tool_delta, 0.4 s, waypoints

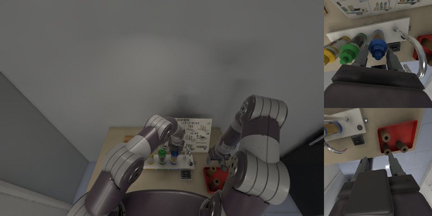R 304 745 305, 0 100 0, 100 0 0, 59. L 89 818 410, 0 100 -1, 94 0 -35, 52. Base. Camera 1018, 0 70 71, 100 0 0

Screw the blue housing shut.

R500500500 L500500498500500502505 B500500500
